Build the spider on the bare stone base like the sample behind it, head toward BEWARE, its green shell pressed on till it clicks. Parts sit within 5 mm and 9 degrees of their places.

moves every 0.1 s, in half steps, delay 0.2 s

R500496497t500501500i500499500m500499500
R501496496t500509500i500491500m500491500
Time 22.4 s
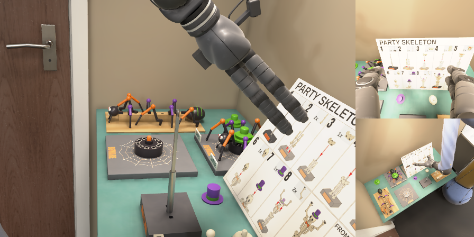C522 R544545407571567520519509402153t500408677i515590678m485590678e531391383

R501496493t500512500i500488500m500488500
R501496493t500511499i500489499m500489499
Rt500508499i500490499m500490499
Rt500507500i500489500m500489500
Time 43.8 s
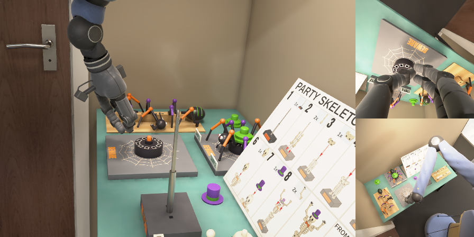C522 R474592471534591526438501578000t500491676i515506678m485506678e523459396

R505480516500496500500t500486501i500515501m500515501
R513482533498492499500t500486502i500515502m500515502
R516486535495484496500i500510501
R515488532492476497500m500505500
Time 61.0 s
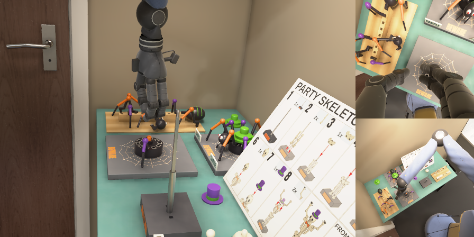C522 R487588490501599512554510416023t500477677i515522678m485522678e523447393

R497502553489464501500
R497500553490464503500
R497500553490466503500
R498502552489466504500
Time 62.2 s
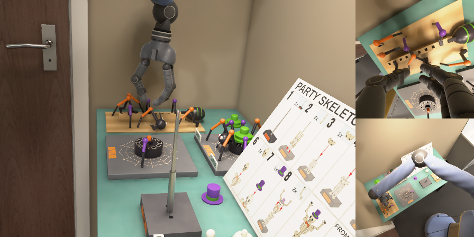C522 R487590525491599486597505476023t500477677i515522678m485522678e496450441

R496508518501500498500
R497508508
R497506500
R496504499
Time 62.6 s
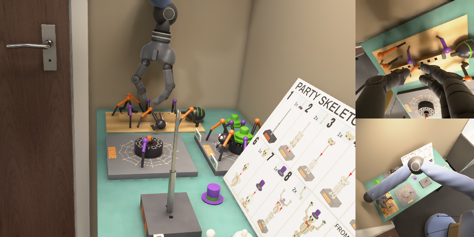C522 R486593532491598484598506479023t500477677i515522678m485522678e489454448

R496502499
hold
hold
hold
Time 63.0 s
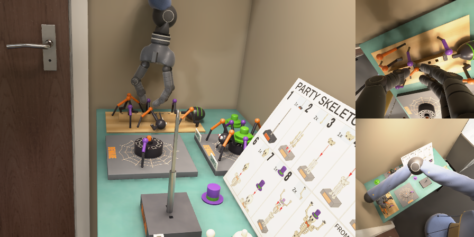C522 R486594533491598484598506479023t500477677i515522678m485522678e489455449

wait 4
R498500499
R497506498
R495512496
R495516496
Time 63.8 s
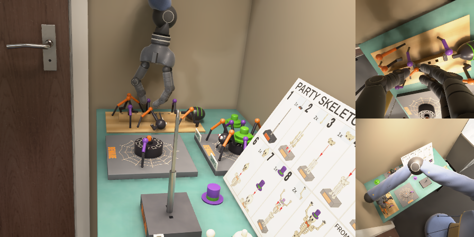C522 R486595533491598484598506479023t500477677i515522678m485522678e489455449

R495514496498500499500
R495512496
R494508498500500500500
hold
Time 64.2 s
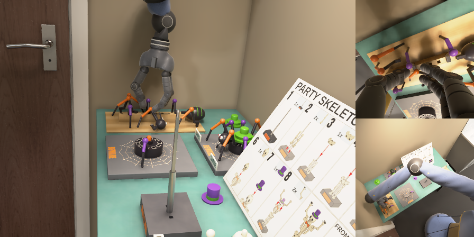C522 R486599532491598484598505479023t500477677i515522678m485522678e488457449

R496500499m500499500
hold
hold
hold
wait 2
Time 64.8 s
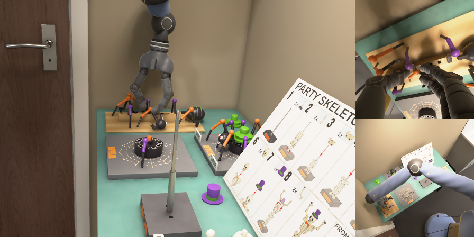C522 R486600532491598484598505479023t500477677i515522678m485522678e488458450

Rm500498500
hold
hold
hold
hold
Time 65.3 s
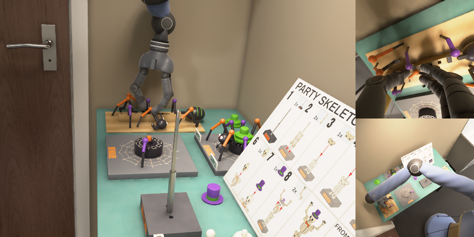C522 R486600532491598484598505479023t500477677i515522678m485522678e488458450

hold
hold
hold
hold
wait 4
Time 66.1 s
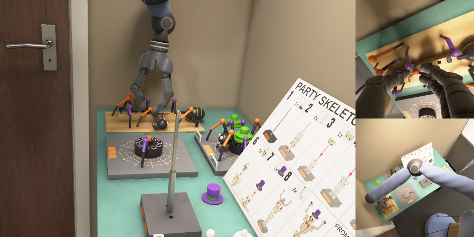C522 R486600532491598484598505479023t500477677i515522678m485522678e488458450

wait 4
R494498501t500506500i500495500m500495500
R493496499
Ri500494500
Rt500506500i500494500m500494500
R497498500t500505500i500494500m500495500
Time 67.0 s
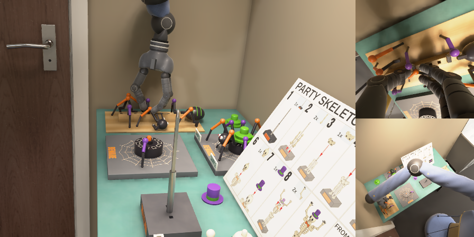C522 R485599532491598484598505479016t500481677i515519678m485520678e488458450

Rt500505500i500494500m500495500
Ri500494500m500494500
Rt500500499i500499500m500495500
Ri500500499m500495500
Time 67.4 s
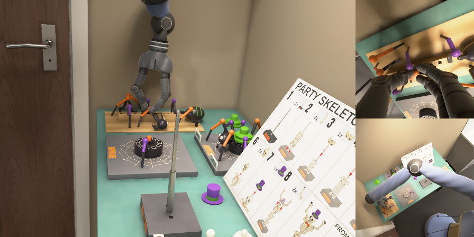C522 R485600532491598484598505479005t500486677i515514679m485513678e488458450

Rt500503499i500496498m500500499
Rt500504499
hold
hold
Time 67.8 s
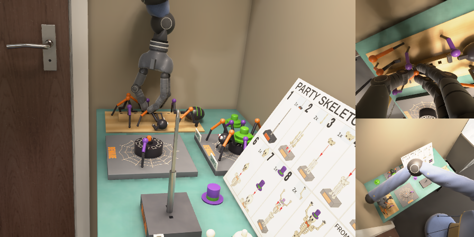C522 R485600532491598484598505479003t500486677i515513679m485509678e488458450

hold
R497494498503500500500
R497490498504500501500
R500486497509500502500
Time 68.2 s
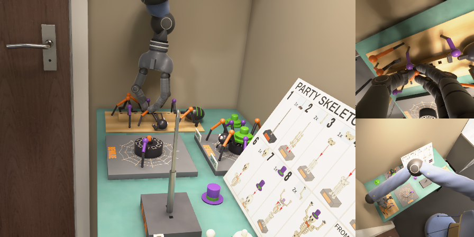C522 R485600532491598484598505479002t500487677i515513679m485510677e488458450

R500484497512500501500
R498478496514500501500
R498474496519500502500
R498470496523502503500
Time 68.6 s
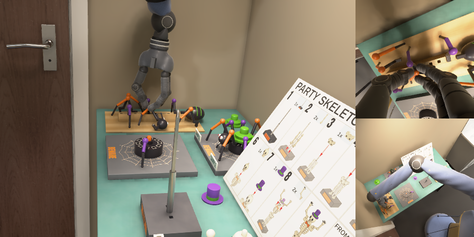C522 R485598532490599490598508479002t500487677i515513679m485510677e493456444

R498468493525502504500
R498466493526500505500
R499466494526500505500
R498470496523500503500
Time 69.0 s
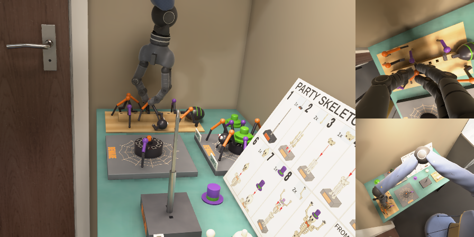C522 R485592531489599506597512480002t500487677i515513679m485510677e505452430

R497476498519500502500
R496482499513500503500
R498488499509500502500
R498492499
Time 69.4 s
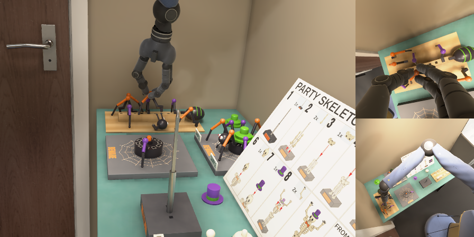C522 R485586531487596523597517483002t500487677i515513679m485510677e513451416

R498496499502500501500
hold
hold
hold
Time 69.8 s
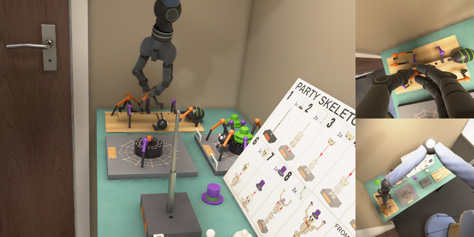C522 R485584531486595526597519484002t500487677i515513679m485510677e515451412

R496486499
R495476496
R494470488501502498500
R493468474501504498500
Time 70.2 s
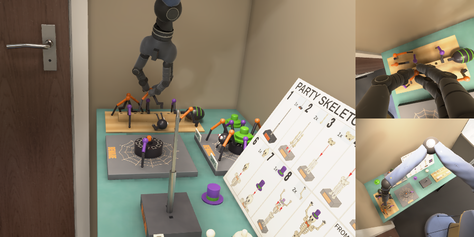C522 R485583531485595527597519484002t500487677i515513679m485510677e516451411

R489474459504512495500
R484484449508520493500
R482492442512526491500
R481498440513530493500e523508442
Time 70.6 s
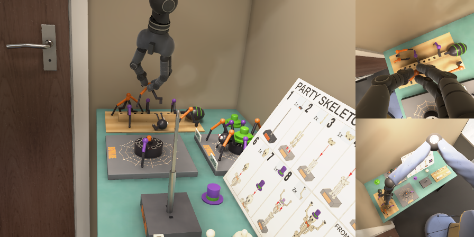C522 R484578524490595530596517478002t500487677i515513679m485510677e518447405

R481502440515532494500
R480504441516532492500
R481506440518532494500
R483504441519530495500
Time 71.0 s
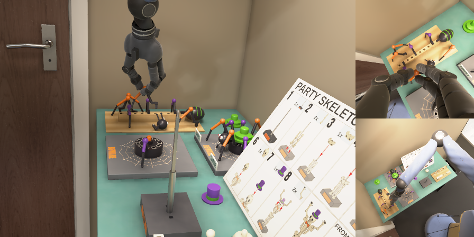C522 R481578511504591541589516458002t500487677i515513679m485510677e523449392

R481506440521528496500
R481506440521528496500e514534453
R483506441521528496500e512536456
R482506445522528497500e511546453
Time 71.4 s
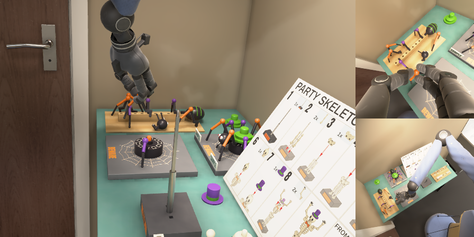C522 R478579498518583552578520441002t500487677i515513679m485510677e527455380

R484508449521524499500e512548449
R484508452518518499500e506544447
R487508455514514498500
R488506457508508499500
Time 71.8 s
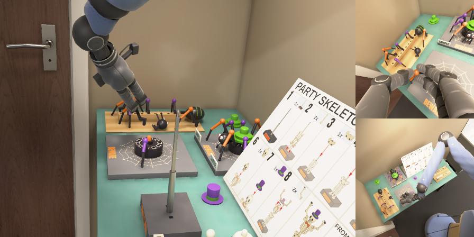C522 R475581486530574560566530431002t500487677i515513679m485510677e529463371

R489508466
R492508478
R493508489
R494508495
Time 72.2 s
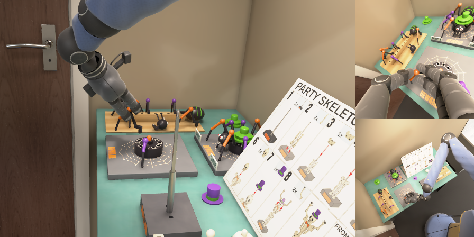C522 R473583477533571562562533429002t500487677i515513679m485510677e530470362

R496506499
R497502500
hold
R496498499
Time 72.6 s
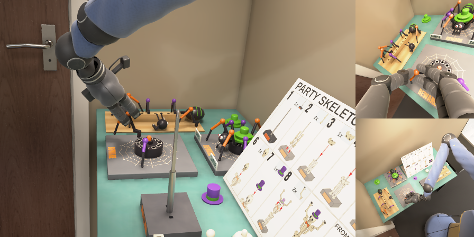C522 R473585476533571562563533429002t500487677i515513679m485510677e530472360

hold
hold
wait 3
R497500500501504498500
R496504502500506497500
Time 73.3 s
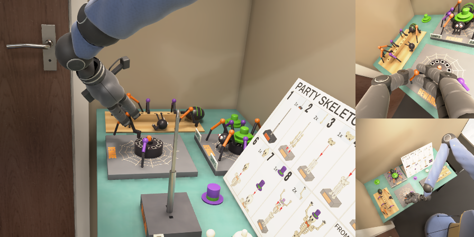C522 R473586476533571562563533429002t500487677i515513679m485510677e530472360

R494504501
R497502500
R498502499
R497502500
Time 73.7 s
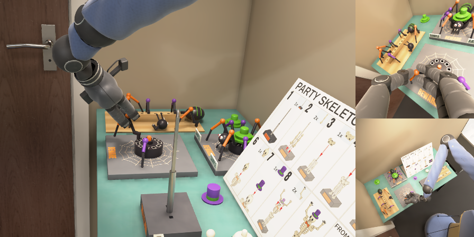C522 R472587476535570562561532428002t500487677i515513679m485510677e529473363

R497502500
R498502499
Re499496494
hold
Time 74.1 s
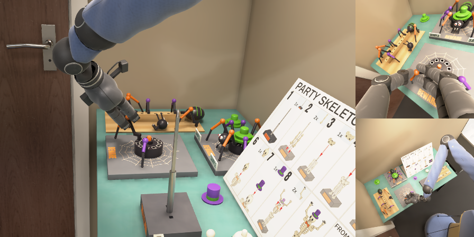C522 R473588476535570562561532428002t500487677i515512679m485510677e529474363

hold
hold
R497494500
R497492500
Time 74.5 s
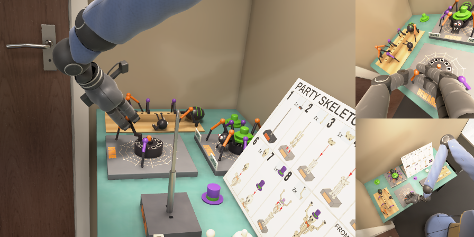C522 R473588476536570562561532428002t500487677i515512679m485511677e529474363

R497492500502500501500e502506478
R497492500503498502500e502516458
R497492500503498502500e502520456
R497490500503498502500e501516460
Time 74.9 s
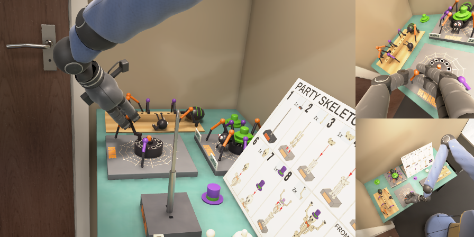C522 R473587476535570562561533428002t500487677i515512679m485511677e530474362

R497494500e501510473
R496494502502500501500e502506481
R496494502502500501500e500504484
Re500502487
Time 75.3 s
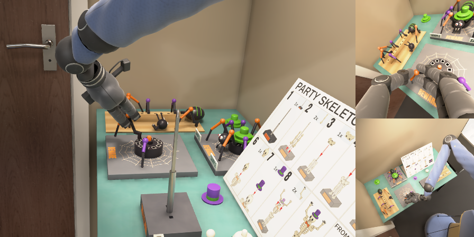C522 R473586476533570564561535429002t500487677i515512679m485511677e530477355

hold
hold
hold
hold
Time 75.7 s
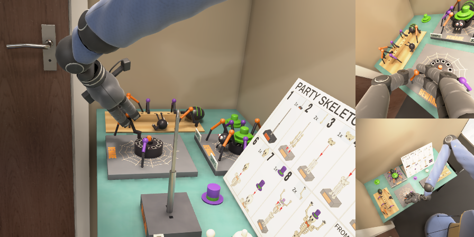C522 R473586476533570564561536430002t500487677i515512679m485511677e530478354

hold
R497500500
R497502500
R497502500
R497502500
R497502500
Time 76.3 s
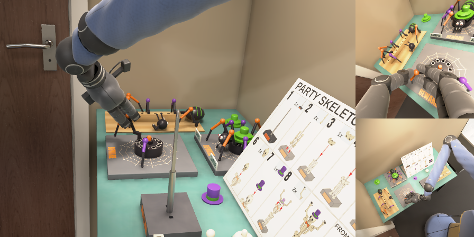C522 R473587476533570564561536429002t500487677i515512679m485511677e530478354

R497502500
hold
R498500499
hold
